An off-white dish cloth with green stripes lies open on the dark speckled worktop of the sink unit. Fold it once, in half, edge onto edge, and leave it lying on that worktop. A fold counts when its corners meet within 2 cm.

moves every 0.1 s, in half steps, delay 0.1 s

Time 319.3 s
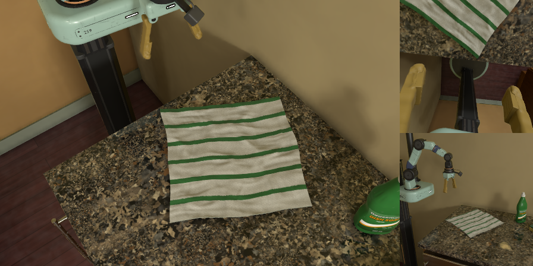C556 R477652408500600500412500453100e440573437

hold
R500504500
R500514500e500516500
R500530500e500532500
R500542500e500542500
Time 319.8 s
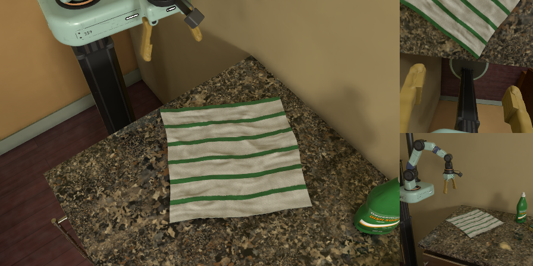C556 R477656408500600500412500453100e440576437

R500552500e501544497
R500550500e502544499
R500546500e502542499
R500540500e500540500
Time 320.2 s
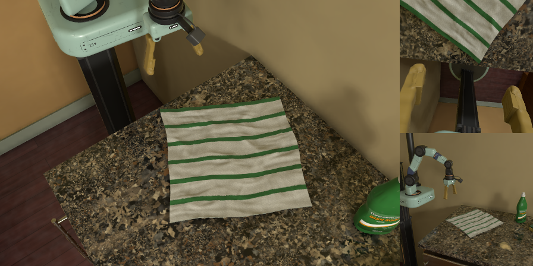C556 R477666408500600500412500453100e441586437

R498540501e500540500
R497538499e498540501
R499540498e500542500
R500540500e500542500
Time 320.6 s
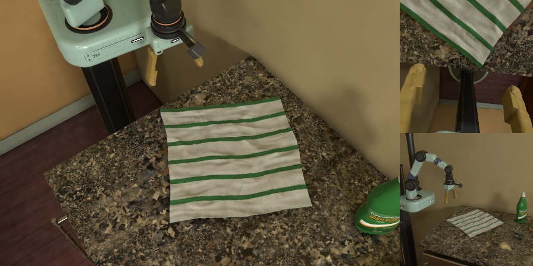C556 R477674408500600500412500453100e440592437

R500540500e500542500
R500534500e498540501
R500522500e497534503
hold
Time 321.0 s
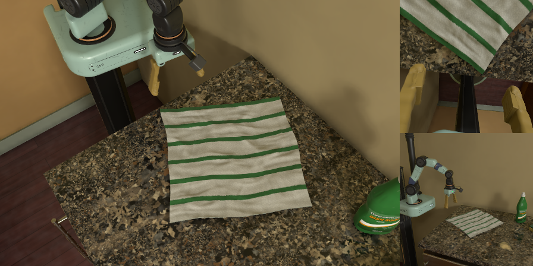C556 R477682408500600500412500453100e440601437

R500502500
hold
hold
hold
R515500501497498499487
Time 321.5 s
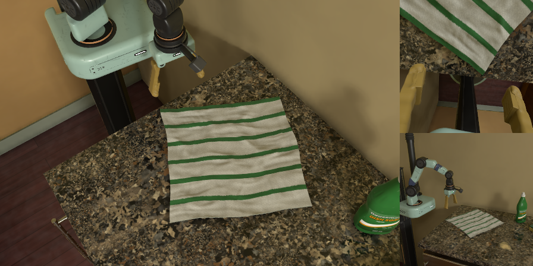C556 R477682408500600500412500453100e440603437

R535502502494494496473
R555504504491492493500
R571504505490490491460
R585508504487488488500
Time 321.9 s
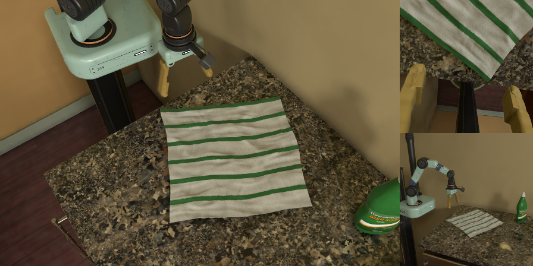C556 R486683409503600495414500449086e445605437

R594512505486486486473
R598514505483484485500
R598518505483484485486
R598520505483484485500
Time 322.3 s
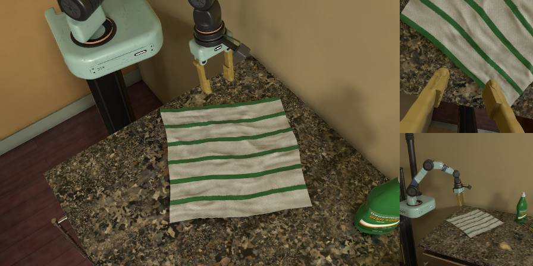C556 R503685410511598486419501442046e453609437

R598524505483484483500
R594532505483484483500
R589538504483484483500
R577542505485484484500
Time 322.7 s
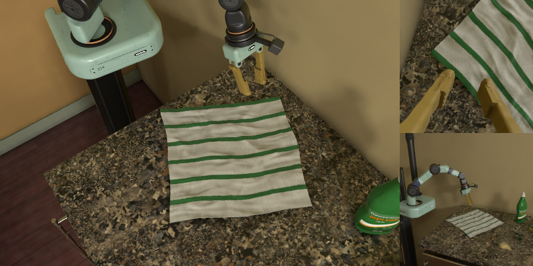C556 R523691411523594476426501433033e463619439

R563544503487486488500
R548538501490490491500
R535528502493494492500
R519516499496496495500
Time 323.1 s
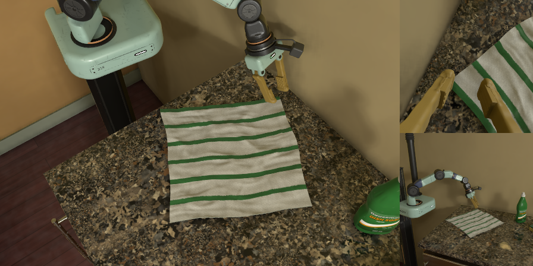C556 R538700412533589470433500425033e472632440

hold
hold
hold
R500500500
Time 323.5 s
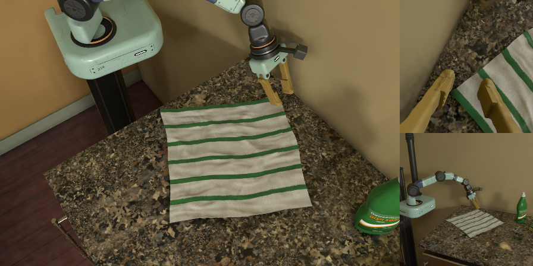C556 R540702412535588469434500425033e472633440

hold
R500504500
R500510500499500498500
R500512500
R501510502
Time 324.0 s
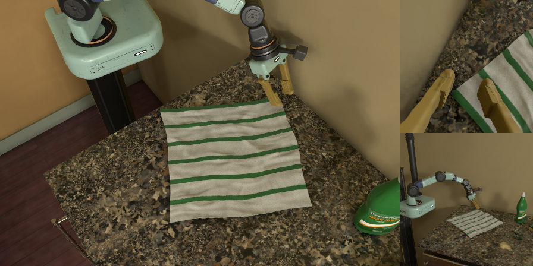C556 R540703412535588469434500425033e472633440

R500510500
R500512500
R500512500
R500512500
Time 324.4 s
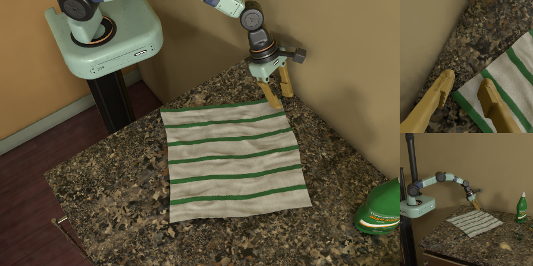C556 R540705412536588469434500425033e473634440

R500510500
R499510498
R500500500
hold
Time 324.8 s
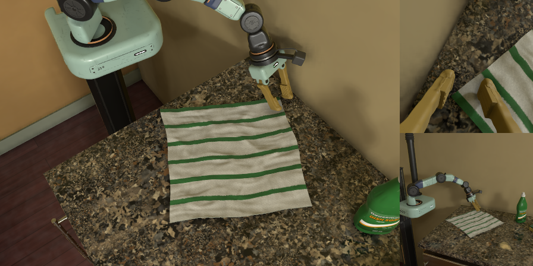C556 R540707412536588469434500425033e473635440

hold
hold
hold
hold
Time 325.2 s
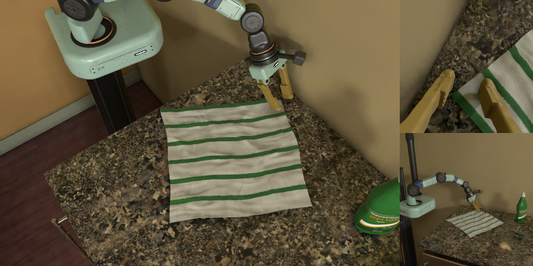C556 R540707412536588469434500425033e473635440

R499504498
R497508499
R493508492
R488510485501500502468
R486510482
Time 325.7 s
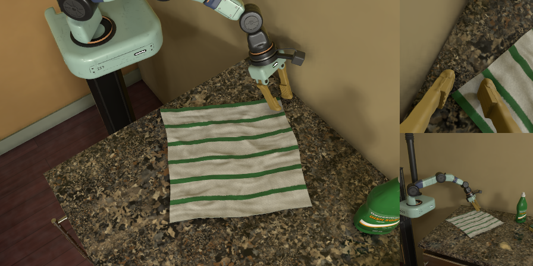C556 R540707412536588469434500425032e473635440

R487510483
R491510488502502499500
hold
hold
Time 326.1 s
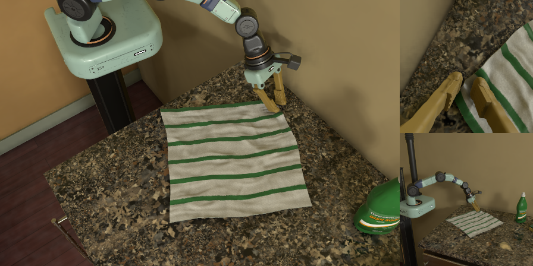C556 R537707409536588469434500425002e472633438

hold
hold
hold
R502482499
R500458500501500502500
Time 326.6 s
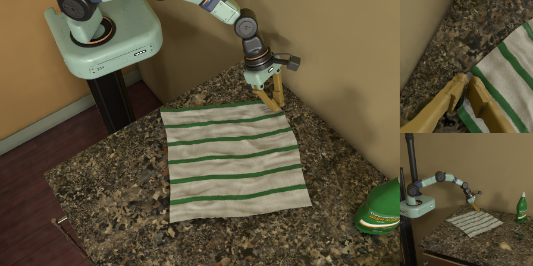C556 R537707409536588469434500425002e472632438

R494434502
R485422506501502502500
R472426504503512503500
R460440502508522503500
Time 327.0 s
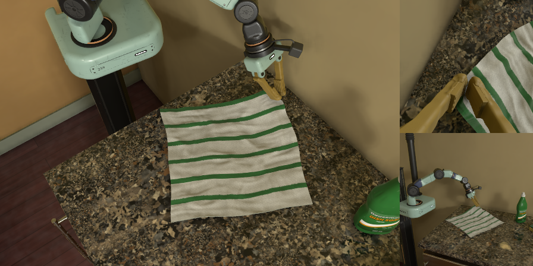C556 R535693409535589469433500426002e467624440

R449454496510530505500
R441468491513532506500
R436482488513534506500
R431490488511534506500
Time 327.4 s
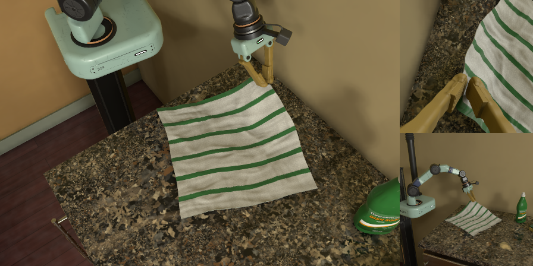C556 R526684409527591470421503439002e462617440

R428496487511534506500
R430498486511534506500
R432506490511534506500
R433512492513534506500
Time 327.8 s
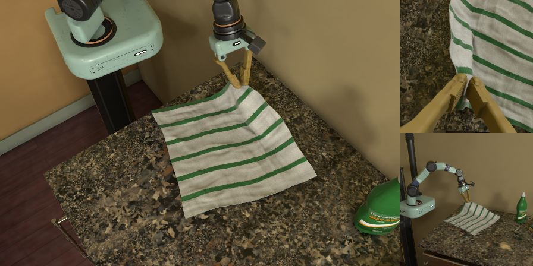C556 R512683406517595472408505460002e456611439

R435522493513534506500
R437530492511534506500
R440536495511532506500
R447536497510528505500
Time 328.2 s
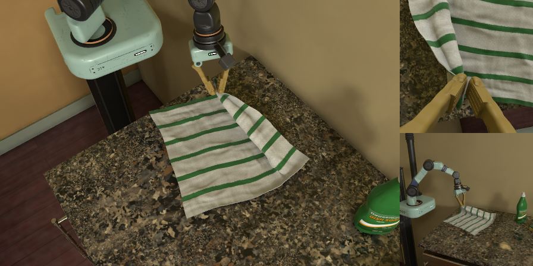C556 R496688405506597479401504488002e451608437

R468524500505518502500
hold
hold
hold
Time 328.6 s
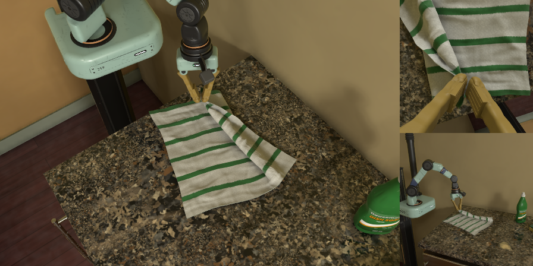C556 R490692404503598482400502498002e450608436

hold
hold
hold
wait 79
R470506494503498501500
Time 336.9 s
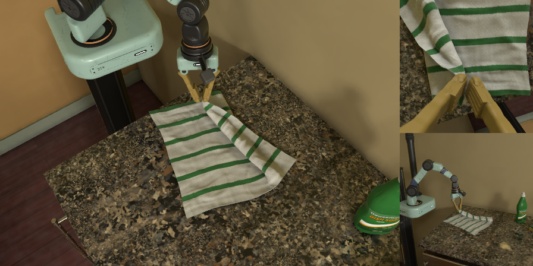C556 R491692404503598481400502498002e450608436

R439516491503496503500
R417528491503494503500
R411540491504492505500
R420544492504494505500
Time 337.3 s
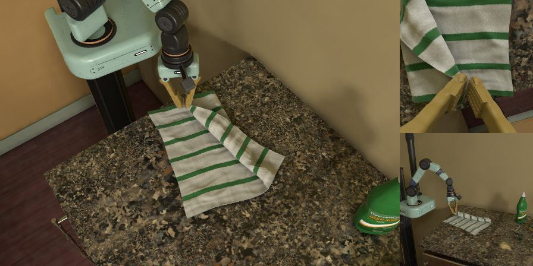C556 R475698403502599485400501494002e444605434

R433542494503496503500
R448534494
R464524495
R480512499
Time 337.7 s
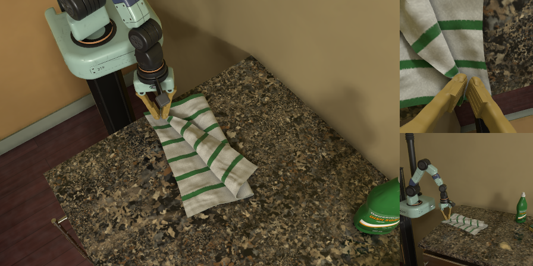C556 R464705402502599486400501492002e442606432

R494504500
hold
hold
hold
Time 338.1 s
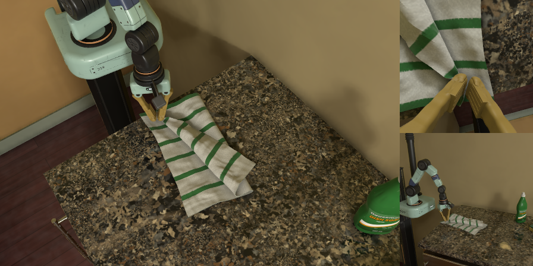C556 R463706401501599486400500492002e442606431

R504480500
R510458503
R510444498
R506438493
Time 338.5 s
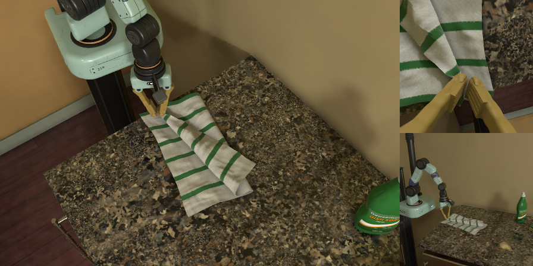C556 R464700402501599486400500492002e440604433

R497438486
R488442481
R481456477501500502500
R477472479
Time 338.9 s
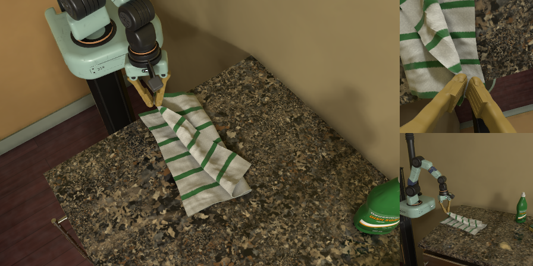C556 R463686398501599486400500492002e433601438

R482486488
hold
hold
hold
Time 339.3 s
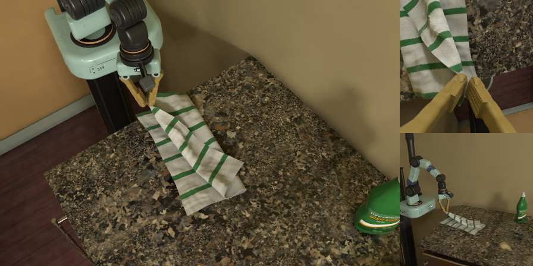C556 R460685396501599486400500492002e432601439

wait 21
R498502501
R491520499
R484538498
R480550497499500498500
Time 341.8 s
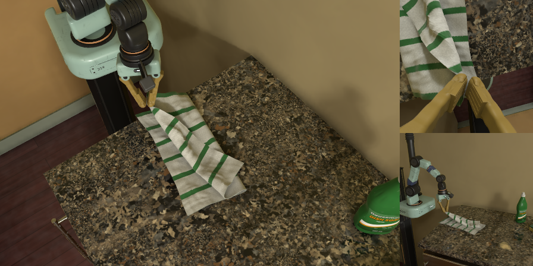C556 R459688396501599486400500492002e433601437

R478554500
R480556503
R484556504
R489548504
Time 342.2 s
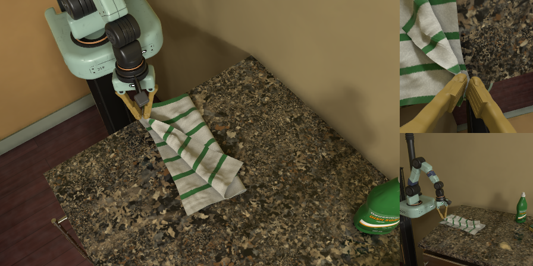C556 R455698396502599486400501492002e434603433

R493536503
R496518501
hold
hold
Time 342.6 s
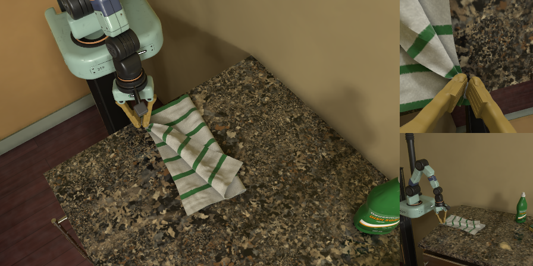C556 R454706397502599486400500492002e437605429

R500500500
hold
R500500500500500500516
R498500505
R495500508
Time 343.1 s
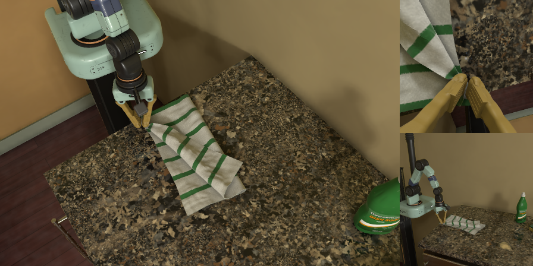C556 R454706397502599486400500492002e437605429

R485500506
R475500501
R469500497
R466496496
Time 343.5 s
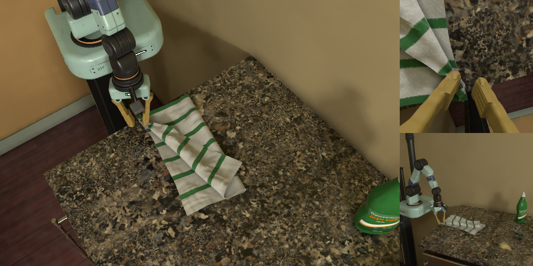C556 R451706398502599486400501492018e435604429

R471480496498498501500
R480462497496494501503
R502440499496490500500
R526430501496488500505
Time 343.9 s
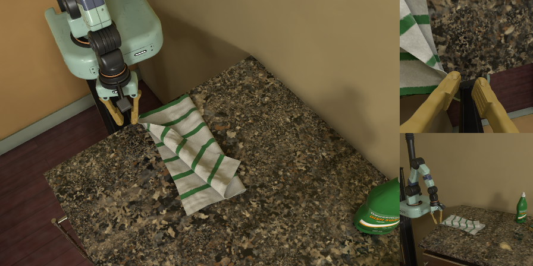C556 R445700397502599484401501489018e429601436

R561444496493484498500
R589466485493480498500
R604486469493480498500
R605496455492482497504
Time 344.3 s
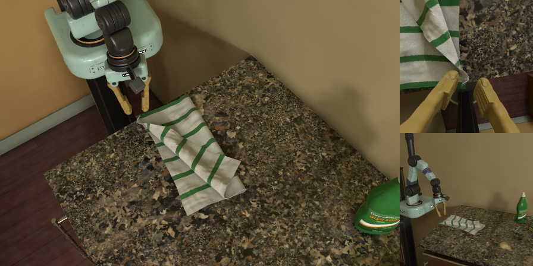C556 R459690395505598480403500477023e433601438

R605500449494484496500
R601500446494484496500
R601500444492484495500
R600502442492484495504
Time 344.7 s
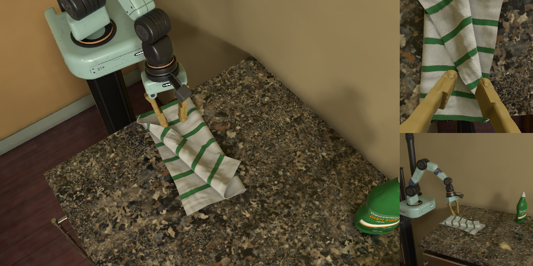C556 R480690384509597477406500465027e445609428

R601506444492482495500
R600514449492482495500
R590530457492484495500
R574544465492486497500
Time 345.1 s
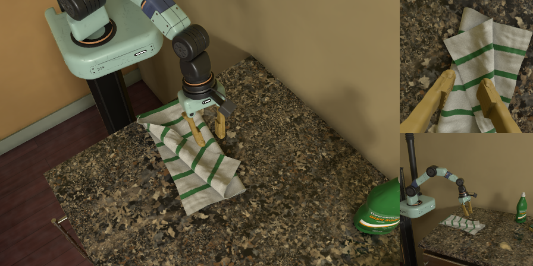C556 R501692373514595473411500454031e457624420

R558544471494488496500
R541534480494492496503
R524520489497496497500
hold
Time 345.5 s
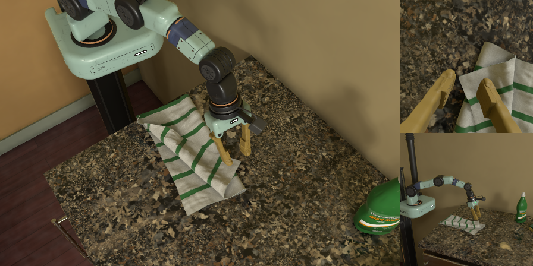C556 R511700368517594471415499448031e463637417

hold
hold
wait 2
R496512501496500506500
R493522505494498511500
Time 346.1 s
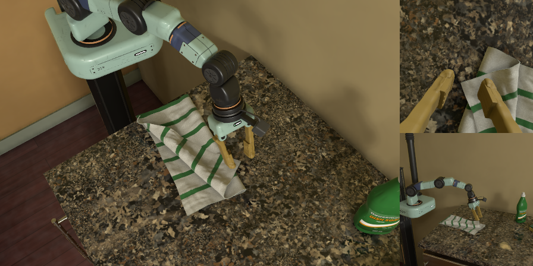C556 R512700368517594470415499448034e463638417

R495526504
R497524503
R498524501
R497520499
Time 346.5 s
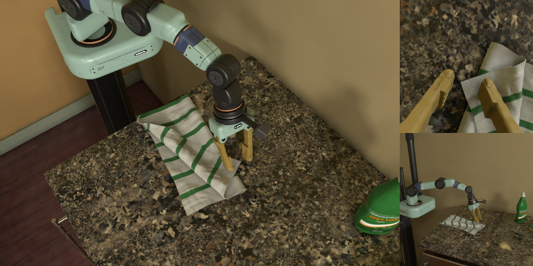C556 R511705368513594468415494447034e464639418

R492512495
R483510489500500500466
R480510486
R479510485
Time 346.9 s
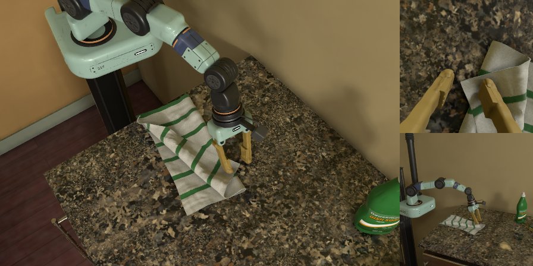C556 R510707368515594468415495447034e463638417

R482510486
hold
hold
hold
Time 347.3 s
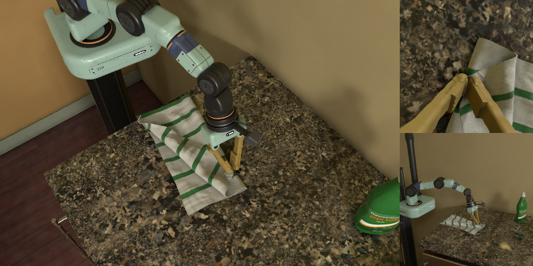C556 R507708366514594468415495447000e462638417

hold
R500504500501500502500
hold
hold
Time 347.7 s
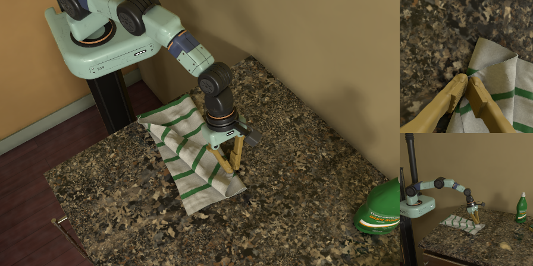C556 R507708366513594468415494447000e462638417

hold
hold
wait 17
R490486495499498498500
R477466490499494496500
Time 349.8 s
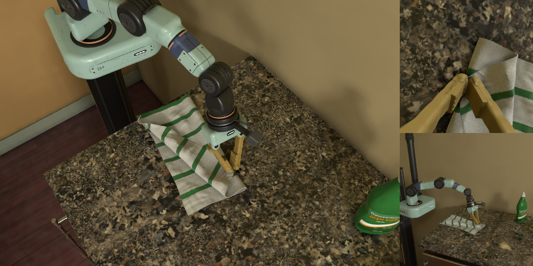C556 R507708366513594468416494447000e462636417

R462446480500492494500
R452436469499490492500
R448432460497490493500
R450438455497490493500
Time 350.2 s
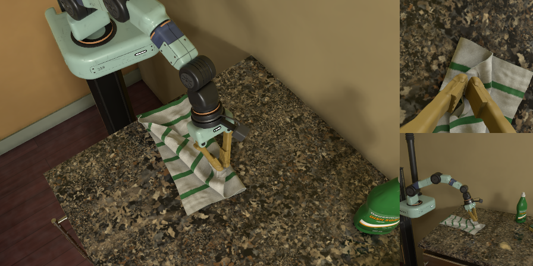C556 R499696361520592468419497442000e453624415

R457478456497490493500
R465518460498492494500
R479524474
hold
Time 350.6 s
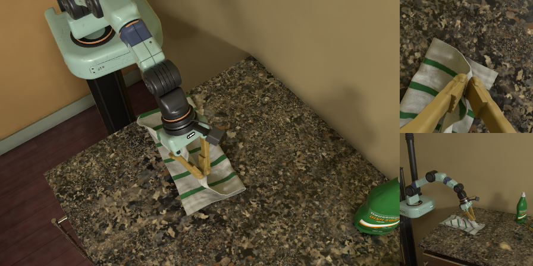C556 R490693352527591468423501436000e448624411

R500500500498500501500
hold
hold
hold
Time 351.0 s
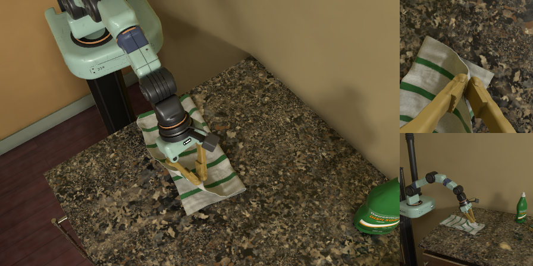C556 R490693352527591467423500436000e448624412

hold
R491520487499498498500
R479538474499496498500
R476548466497496499500
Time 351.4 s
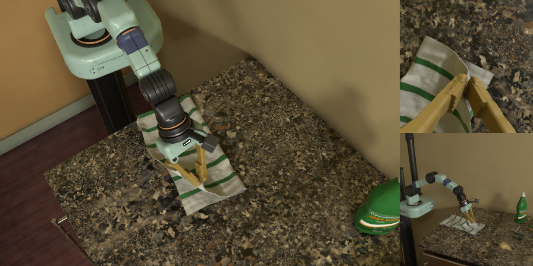C556 R489695351527590467423500436000e447625411

R483546466497496499500
R488536470
R494524479
R498512488
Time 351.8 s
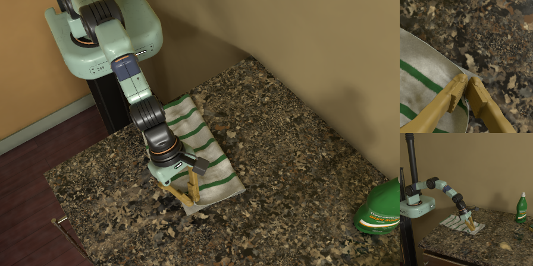C556 R485705343529590468425500434000e446635405

hold
R500500500
hold
hold
hold
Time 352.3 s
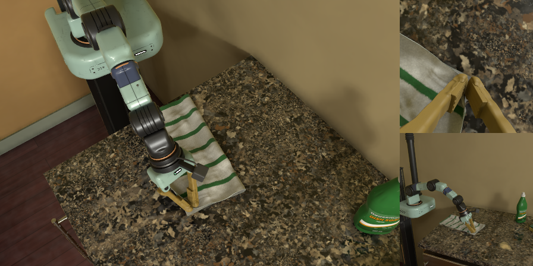C556 R485706342529590467425500434000e446636404

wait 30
R500500500500500500520
hold
hold
hold
hold
hold
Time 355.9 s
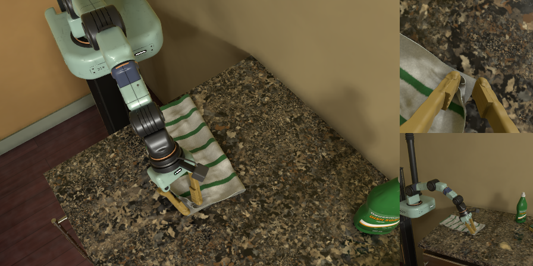C556 R485706342529590467425500434020e446636404

hold
R500498500
R500490500
R501472502
R506462504500500500480
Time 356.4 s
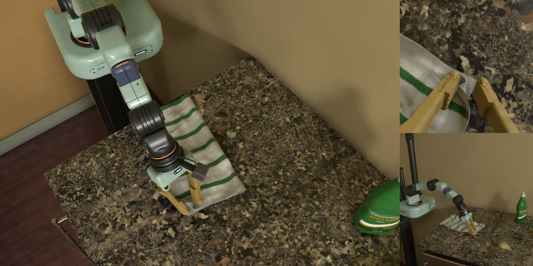C556 R485703342529590467425500434020e446634405

R520470507498500501500
R528484506
R520496503
hold
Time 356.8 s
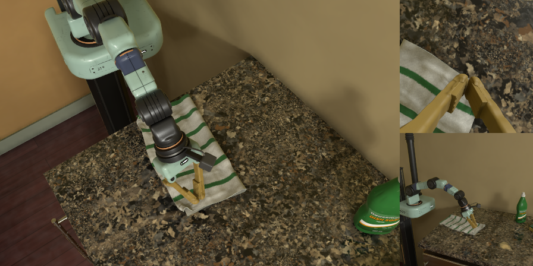C556 R489699344528590466425499434000e448633406

R500500500500502500500
hold
hold
hold
